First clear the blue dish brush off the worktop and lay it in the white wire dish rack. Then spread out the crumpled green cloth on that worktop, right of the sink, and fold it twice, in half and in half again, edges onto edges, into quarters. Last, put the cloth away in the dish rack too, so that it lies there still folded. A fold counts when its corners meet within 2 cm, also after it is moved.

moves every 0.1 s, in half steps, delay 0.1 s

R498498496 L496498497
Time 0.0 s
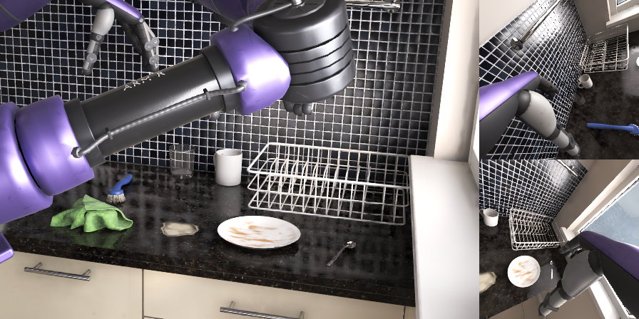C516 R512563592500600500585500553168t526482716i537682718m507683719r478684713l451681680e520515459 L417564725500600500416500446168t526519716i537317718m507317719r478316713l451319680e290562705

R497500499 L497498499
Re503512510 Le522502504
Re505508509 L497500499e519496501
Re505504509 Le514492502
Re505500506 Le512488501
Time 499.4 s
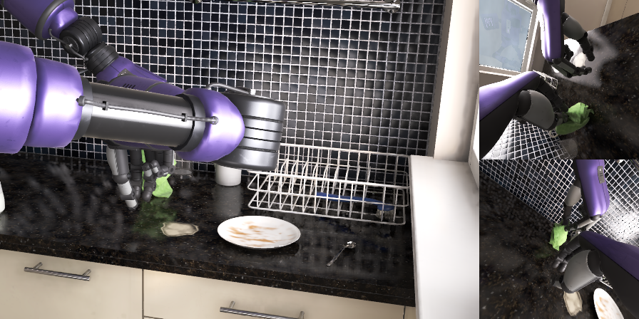C516 R441633642505598517530482594023t526557718i541606719m511606719r483571615l463569605e503554502 L445610690525586544420493559000t527436718i542411720m512409720r482425598l461426589e298476693

hold
L490492498496498505500e549474490
L485482501490496507500e549456481
L485470510487490509500
L481462515482486514500
L472462515478486518500
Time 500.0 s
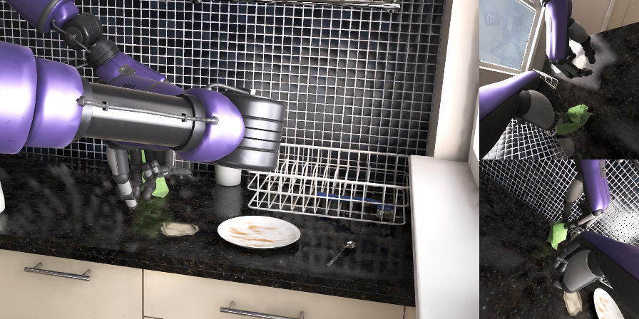C516 R442633642505598517530482594023t526557718i541606719m511606719r483571615l463569605e503554502 L442606692519591538417494556000t527436718i542411720m512409720r482425598l461426589e296473691

L463470519476484519500
L463478519475484522500
L460486519476484524500
L461496520479484525500
L464502521481484524500
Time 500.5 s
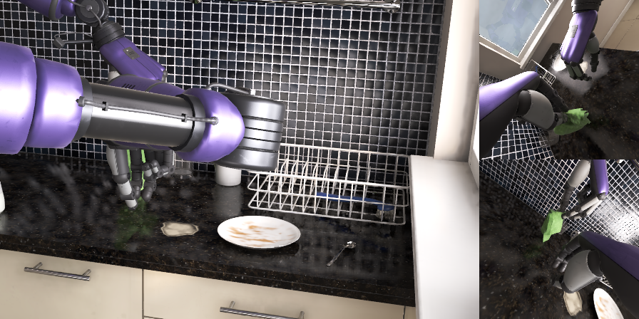C516 R442633642506598517530482594023t526557718i541606719m511606719r483571615l463569605e503554502 L431601695497599517412489546000t526436718i542411720m512410719r482425598l461426589e292481694

L479508511487488523500
L493520499497492520500
L508530489506496515500
L519530481508498511500e606482496
L528526476508500511500e610486494
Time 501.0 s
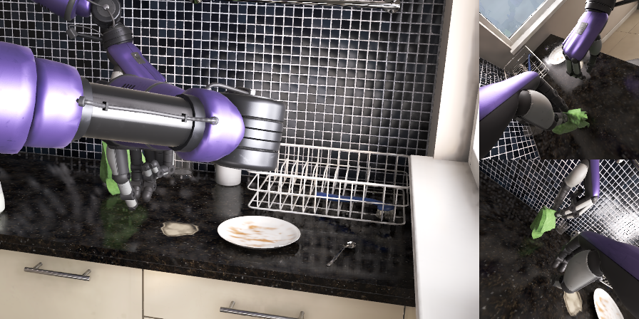C516 R441633642506598517530482594023t526557718i541606719m511606719r483571615l463569605e503554502 L428607696479597508411477541000t526436718i542412720m512410719r482425598l461426589e306476693

L534520473507500510500
L538518469507500510500
L538514469506500508500
L538516469508500507500
L539516471507500505500
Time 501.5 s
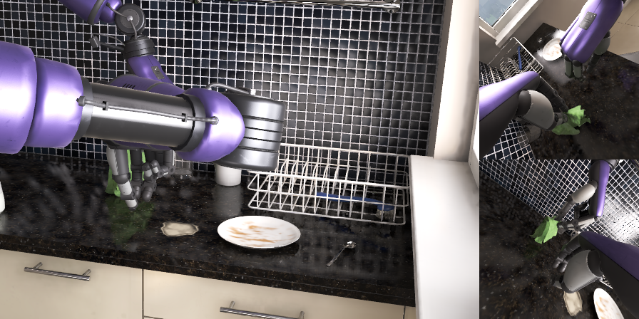C516 R441633642505598517530482594023t526557718i541606719m511606719r483571615l463569605e503554502 L437613689467594513415465539000t526437718i542412720m512410719r482425598l461426589e330469688

L539516471505502506500
L540512472505502504500e589522485
L535514473504500503500e581526487
L531512477504500503500e569532493
L521506484503500501500e551538503
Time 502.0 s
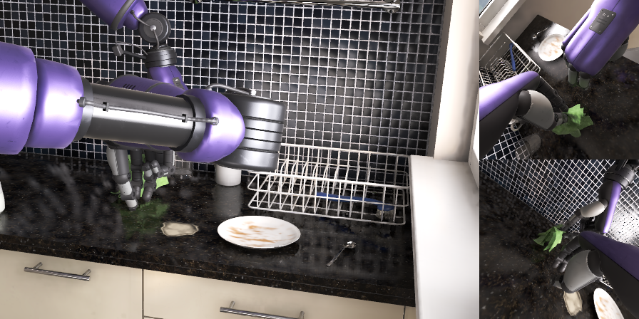C516 R441633642505598517530482594023t526557718i541606719m511606719r483571615l463569605e503554502 L447617682460590517418457538000t526437718i542412720m512410719r482425598l461426589e349470682

L510500493e531532507
Le517526507
hold
hold
hold
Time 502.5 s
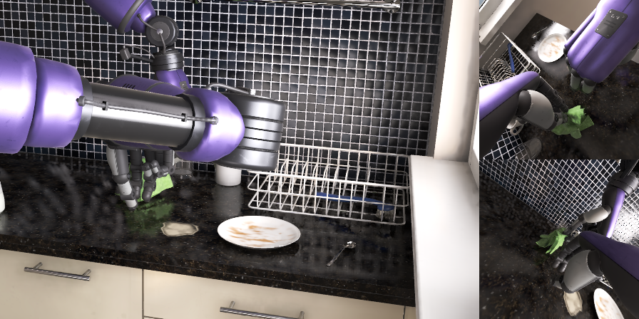C516 R441633642505598517530482594023t526557718i541606719m511606719r483571615l463569605e503554502 L450618681460590518418456537000t526437718i542412720m512410719r482425598l461426589e349471683

hold
hold
L497498499
hold
hold
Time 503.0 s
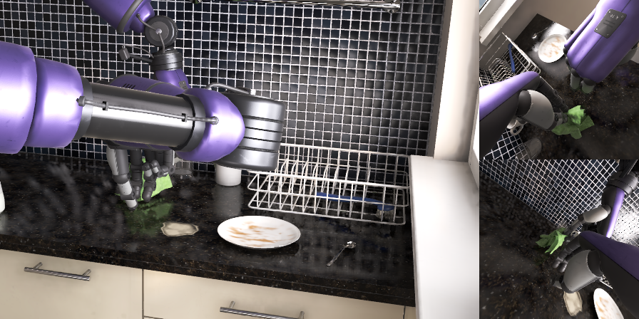C516 R441633642505598517530482594023t526557718i541606719m511606719r483571615l463569605e503554502 L450618681461590518418457537000t526437718i542412720m512410719r482425598l461426589e349471683

hold
hold
hold
hold
hold
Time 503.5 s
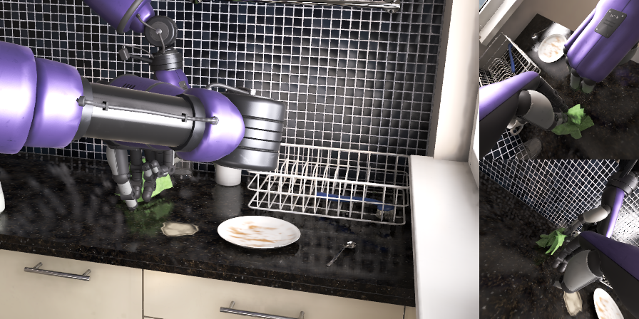C516 R441633642505598517530482594023t526557718i541606719m511606719r483571615l463569605e503554502 L450618681461590518418457537000t526437718i542412720m512410719r482425598l461426589e349471683

hold
hold
hold
hold
hold
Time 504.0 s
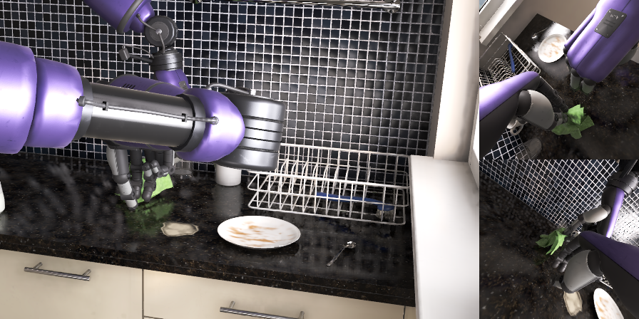C516 R441633642505598517530482594023t526557718i541606719m511606719r483571615l463569605e503554502 L450618681461590518418457537000t526437718i542412720m512410719r482425598l461426589e349471683

hold
hold
hold
hold
L497496499497500495500
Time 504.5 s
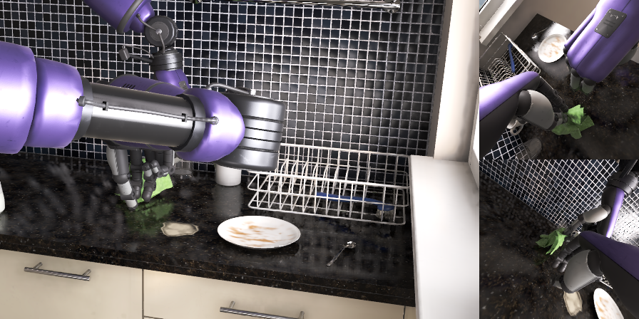C516 R441633642505598517530482594023t526557718i541606719m511606719r483571615l463569605e503554502 L450618681461590518418457537000t526437718i542412720m512410719r482425598l461426589e349471683

L496492500494500485500
L494488501490500476500
L492488502487498471500
L493488504483498468500
L495490503482500466500
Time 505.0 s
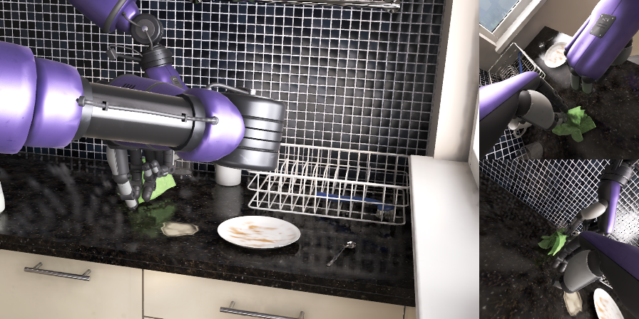C516 R441633642505598517530482594023t526557718i541606719m511606719r483571615l463569605e503554502 L451617681478597511412475540000t526436718i542412720m512410719r482425598l461426589e329477692

L495492503482500466500
L494496501482498466500e430590539
L496500500482498466500e436596533
L497502499482500466500e443602530
L498506501481500467500e448606525
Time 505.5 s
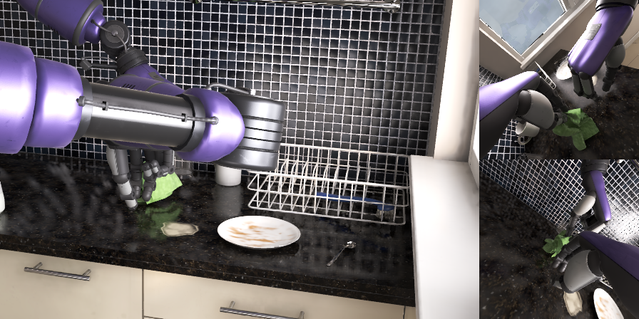C516 R441633642505598517530482594023t526557718i541606719m511606719r483571615l463569605e503554502 L453616680509600497410510542000t526436718i542411720m512409720r482425598l461426589e304496700

L498506501481500467500e457610520
L497506499485498472500e469594514
L497504499488498477500e489562508
L499502498488498481500e510536506
L499504498491500482500e523522506
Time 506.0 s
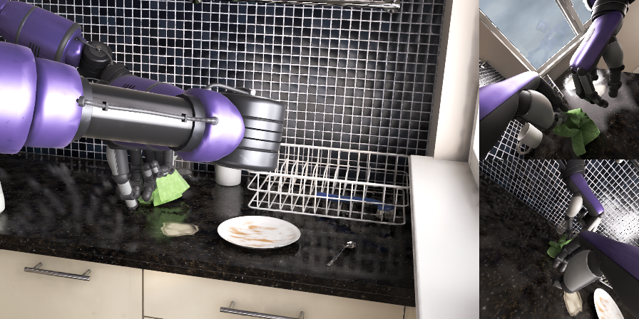C516 R441633642505598517530482594023t526557718i541606719m511606719r483571615l463569605e503554502 L455617679534593485416537539000t526435718i542411720m512409720r482425598l461426589e291513702

L499506498491500482500e528516506
L501506497491500482500e537508506
L504506498492500484500e544506506
L505508497492500484500e556500507
L505510493492500484500e569492507
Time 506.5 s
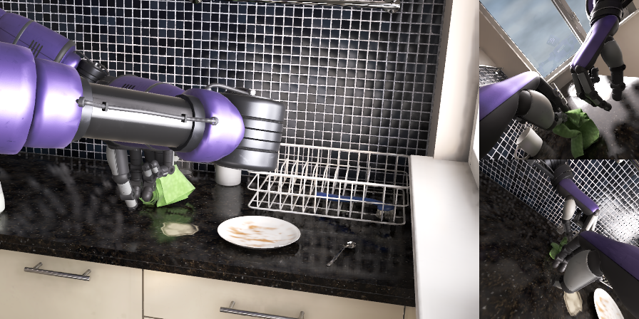C516 R441633642506598517530482594023t526557718i541606719m511606719r483571615l463569605e503554502 L457618678548585478423552536000t526435718i542411720m512408720r482425598l461426589e293514703

L510512493491500482500e580486506
L512514494490498481500e595484505
L517514493493498481500e612482502
L520516492495500487500e623480499
L525516487497500495500e622480495
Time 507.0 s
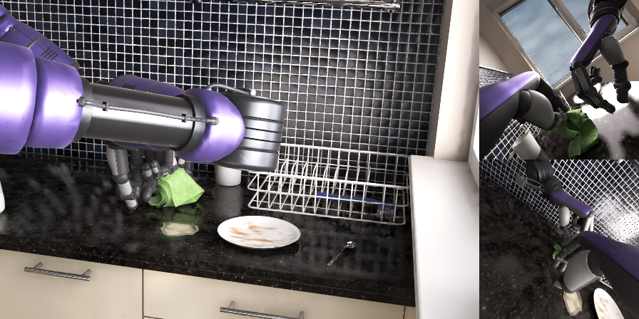C516 R441633642506598517530482594023t526557718i541606719m511606719r483571615l463569605e503554502 L462621677562573472434568530000t526434718i542411720m512408721r482425598l461426589e309510703

L527516483500500500500e617480491
L518508486e592484490
L505502493e562492493
Le537502497
L496496497
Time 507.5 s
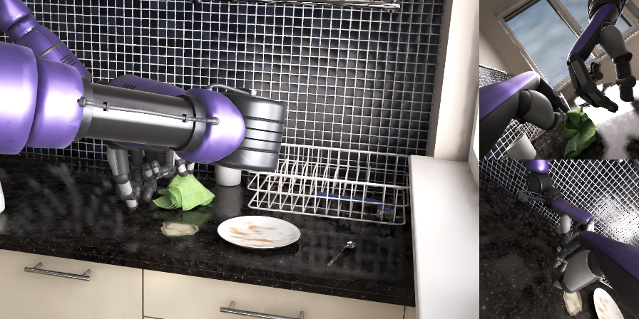C516 R441633642505598517530482594023t526557718i541606719m511606719r483571615l463569605e503554502 L467624675564572471435570529000t526434718i542411720m512408721r482425598l461426589e321505702

hold
hold
hold
hold
hold
L493478499503500505500
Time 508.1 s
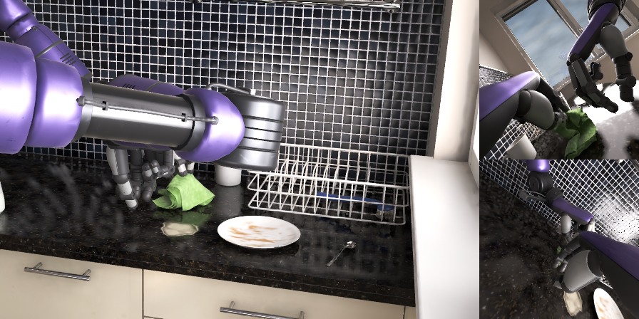C516 R441633642505598517530482594023t526557718i541606719m511606719r483571615l463569605e503554502 L467624674563572472434569530000t526434718i542411720m512408721r482425598l461426589e321505702

L489456501506500512500
L487436505509500518500
L485434506508502520500
L479446511509502522500
L468458517511502526500
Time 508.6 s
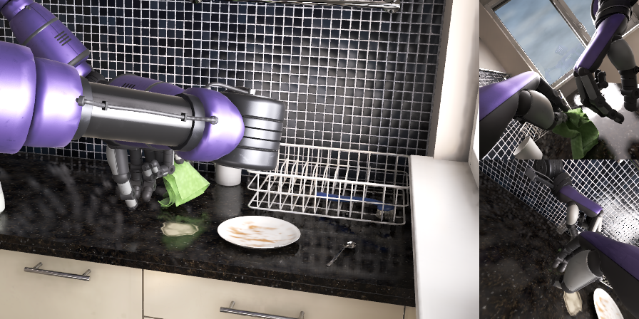C516 R441633642505598517530482594023t526557718i541606719m511606719r483571615l463569605e503554502 L463612675553581476426559533000t526435718i542411720m512408720r482425598l461426589e316485697

L454464520513502529500e544402454
L443464525515502533500e539404450
L438468528517500536500e547404444
L437470531517500536500e563404435
L439470530517502536500e577408431
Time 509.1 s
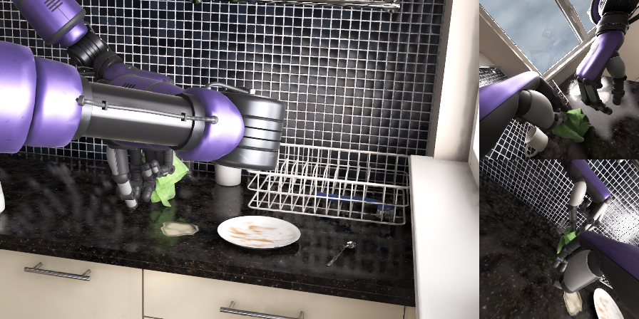C516 R441633642505598516530483594023t526557718i541606719m511606719r483571615l463569605e503554502 L448605682530594487414533538000t526435718i542412720m512409720r482425598l461426589e315460684

L439472530517502536500e584420431
L436480533515502533500e570444448
L434490537511500526500e551470469
L433498540509500522500e535488484
L430500539508502520500e529496494
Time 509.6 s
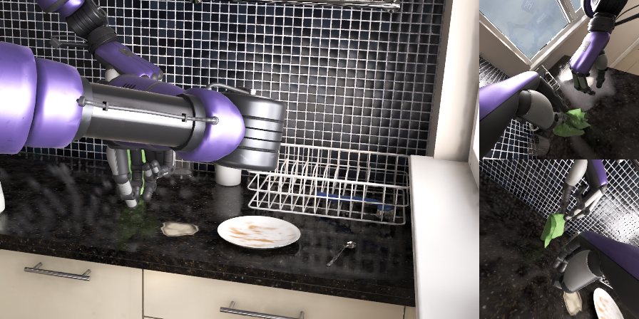C516 R441633642505598517530482594023t526557718i541606719m511606719r483571615l463569605e503554502 L430601691506600498409507541000t526435718i542412719m512409719r482425598l461426589e316446673

L430498539507502519500e526500498
L432498538507500519500e524500499
L430500539508500520500e523504501
L434502537508500520500e527506504
L449508527508500520500e541508506
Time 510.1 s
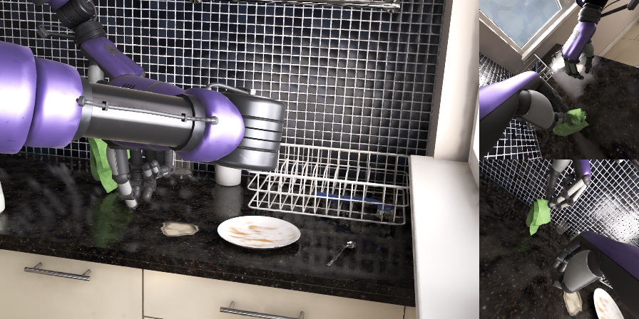C516 R441633642505598517530482594023t526557718i541606719m511606719r483571615l463569605e503554502 L412602702492600504409491541000t526436718i542412719m512410719r482425598l461426589e309444672

L468518517507500519500e563510508
L494528501507500517500e580514510
L514532488508500516500e589518510
L526528480508500516500e598518503
L534520473510502515500e590524507
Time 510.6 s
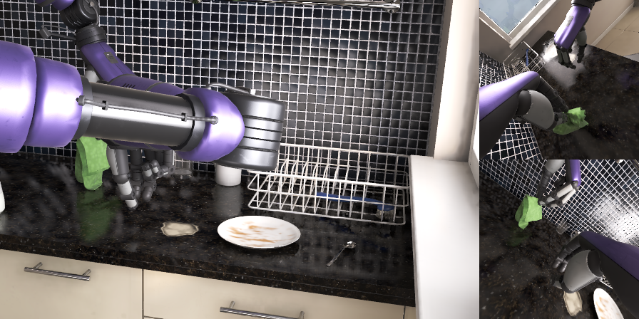C516 R441633642505598517530482594023t526557718i541606719m511606719r483571615l463569605e503554502 L408608704477597509412475540000t526436718i542413719m512410719r482425598l461426589e321445672

L538514469510502515500e573534518
L538516469510500515500e563542526
L536516470509500513500e556552529
L539516471508502511500e553558533
L539516471507502510500e554562535
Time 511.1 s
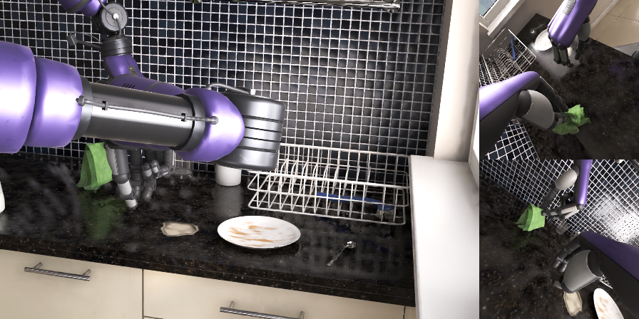C516 R441633642506598517530482594023t526557718i541606719m511606719r483571615l463569605e503554502 L417613697461590517418457538000t526436718i542413719m512410719r482425598l461426589e334451674

L540518472507500510500e554566535
L538520473507500510500e556572534
L538520473505500509500e556574534
L537520476503500505500e552572529
L535518477503500501500e545568526
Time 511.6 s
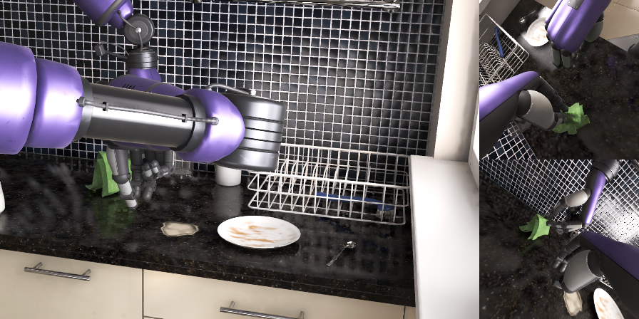C516 R441633642505598517530482594023t526557718i541606719m511606719r483571615l463569605e503554502 L428618690449583522424445534000t526436718i542413719m512410719r482425598l461426589e346463680

L531520477502502499500e542566523
L532518479502502499500e541564522
L528518481e541562519
L525514483500500500500e537556515
L512508489e530544509
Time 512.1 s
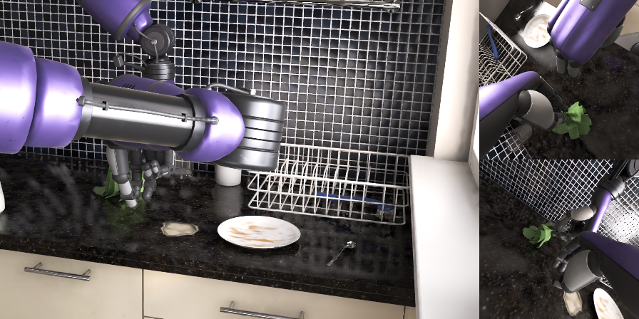C516 R441633642506598517530482594023t526557718i541606719m511606719r483571615l463569605e503554502 L437624686447582524426442534000t526436718i542413719m512410719r482425598l461426589e352474684

hold
hold
hold
hold
hold
